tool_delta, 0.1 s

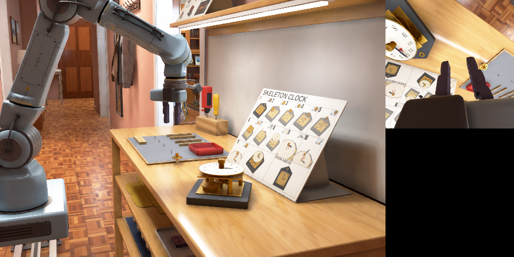R -49 189 1135, 0 100 0, -86 0 51, 26. Base. Camera 387, 0 19 98, 100 0 0

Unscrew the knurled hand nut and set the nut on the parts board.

R507465511500500552500
